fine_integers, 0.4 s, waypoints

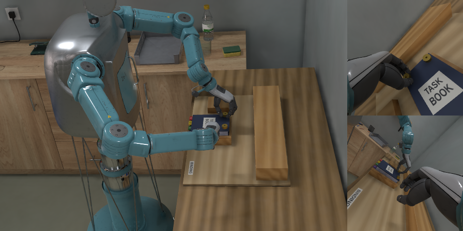R 474 -234 1001, 7 34 -94, 19 92 35, 21, tips 15 29 125, 24 64 126, 6 65 125. L 507 39 933, 0 0 -100, -100 10 0, 13, tips 17 -32 124, 24 -59 125, 6 -62 125. Base. Camera 599 -1634 2138, -15 80 -58, 99 11 -10
47423,-23356,100098,3145,30424,5425,2088,1495,2888,12452,2421,6439,12565,617,6513,12530,50737,3852,93258,-21072,23270,-2,1285,1727,-3245,12403,2353,-5861,12470,644,-6199,12511,0,0,0

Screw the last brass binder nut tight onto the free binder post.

47469,-23337,100069,3147,30430,5413,2119,1427,2860,12468,2423,6432,12567,619,6506,12533,50898,4017,93330,-14138,28000,-45,0,1717,-3168,12382,2354,-5781,12463,645,-6119,12515,2,12,2
